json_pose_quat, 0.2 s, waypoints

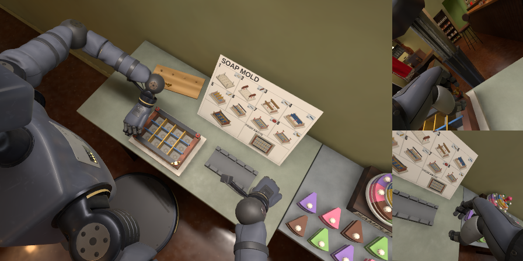R 440 -372 198, -1 0 -100, 100 -1 -1, 36, tips 15 21 125, 24 72 126, 6 72 126, -10 40 66, -21 39 59. L 277 125 90, -27 -6 -96, 94 22 -28, 22, tips 15 -21 124, 15 -73 125, 6 -43 74, -10 -40 66, -22 -39 60. Base. Camera 200 -334 1054, 25 28 -93, 75 -66 1
{"right": {"position": [0.440, -0.372, 0.198], "rotation": [0.003, -0.709, -0.705, 0.002], "gripper": 0.036, "thumb": [0.015, 0.021, 0.125], "index": [0.024, 0.072, 0.126], "middle": [0.006, 0.072, 0.126], "ring": [-0.010, 0.040, 0.066], "little": [-0.021, 0.039, 0.059]}, "left": {"position": [0.277, 0.125, 0.090], "rotation": [0.086, -0.616, -0.775, 0.110], "gripper": 0.022, "thumb": [0.015, -0.021, 0.124], "index": [0.015, -0.073, 0.125], "middle": [0.006, -0.043, 0.074], "ring": [-0.010, -0.040, 0.066], "little": [-0.022, -0.039, 0.060]}, "base": [0.000, 0.000, 0.000]}

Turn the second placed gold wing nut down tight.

{"left": {"position": [0.280, 0.129, 0.090], "rotation": [0.087, -0.619, -0.773, 0.109], "index": [0.015, -0.072, 0.125], "middle": [0.006, -0.044, 0.074], "ring": [-0.010, -0.040, 0.065]}, "base": [0.000, 0.000, -0.001]}
